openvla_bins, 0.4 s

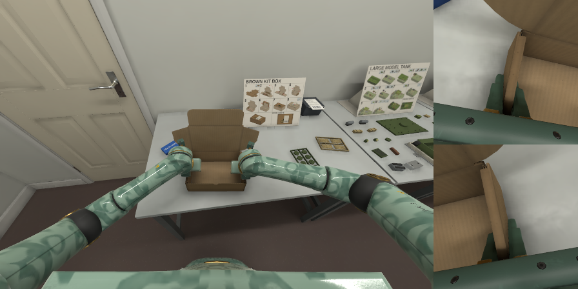R 111 118 664, -1 28 96, 100 0 1, 9. L -119 106 661, -1 27 96, 100 0 1, 9. Base. Head 0 49. Camera 1400, 0 -66 -75

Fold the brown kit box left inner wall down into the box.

128 128 128 128 128 128 16 128 136 136 127 128 128 16 128 128 128 128 128
